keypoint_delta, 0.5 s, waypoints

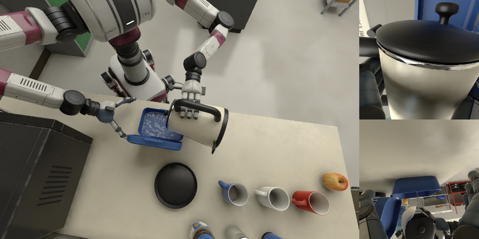R -209 706 265, 71 70 2, 4 -6 100, 126, tips 0 -90 135, 23 89 137, 0 89 137, -23 89 137. L 49 572 216, -12 14 -98, 3 99 14, 126, tips 0 87 137, 23 -56 147, 0 -58 146, -23 -60 146. Camera 1633, 3 94 35, 100 -3 0

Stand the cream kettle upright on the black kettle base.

R500499501t500499500i500500500m500500500r500500500 L525507493456491511524529494t500454514i500526499m500528499r500530499
